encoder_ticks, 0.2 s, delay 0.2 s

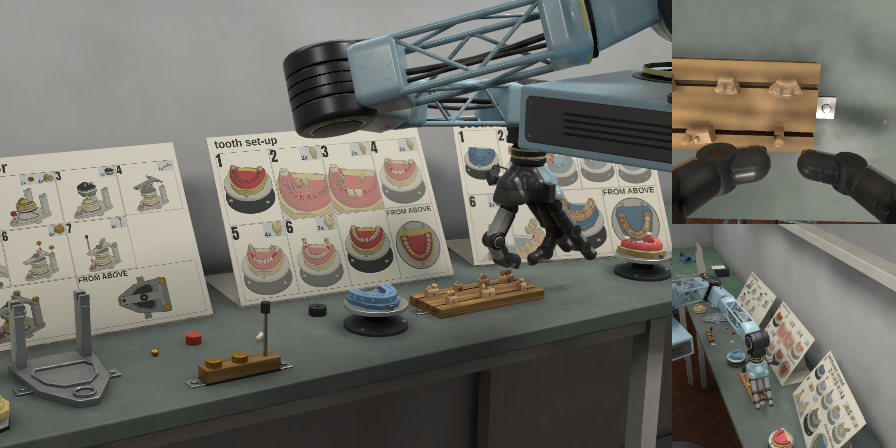R joints -42 104 -68 135 -65 -85 -171, 428 -167 61, -1 0 -100, -27 -96 0, 19, tips 0 -22 158, 30 122 159, 0 20 160, -30 122 159. Torso joints 711. Camera -631 1381 600, 68 -69 -25, -71 -70 1
1572,3226,1274,3582,1304,1085,103,19,0,-22,158,30,122,159,0,20,160,-30,122,159,711

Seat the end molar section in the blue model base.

1567,3234,1294,3571,1324,1096,100,19,0,-22,158,30,125,156,0,20,160,-30,125,156,711
